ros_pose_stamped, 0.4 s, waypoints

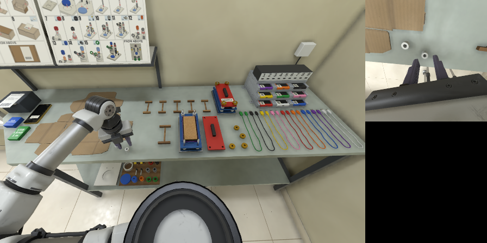R 553 254 55, 0 -1 -100, 37 -93 0, 32. Base. Head 0 50. Camera 247 0 577, 64 0 -77, 0 -100 0
pose: {position: {x: 0.5528, y: 0.2542, z: 0.0550}, orientation: {x: 0.982, y: 0.189, z: -0.002, w: 0.003}}
gripper: {position: 0.0320}
base: {forward: 0.0000, left: 0.0000, turn_left: 0.000}
head: {pan: 0.003, tilt: 0.873}

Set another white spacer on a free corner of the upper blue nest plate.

pose: {position: {x: 0.5526, y: 0.2577, z: 0.0194}, orientation: {x: 0.982, y: 0.189, z: -0.002, w: 0.003}}
head: {pan: 0.006, tilt: 0.872}
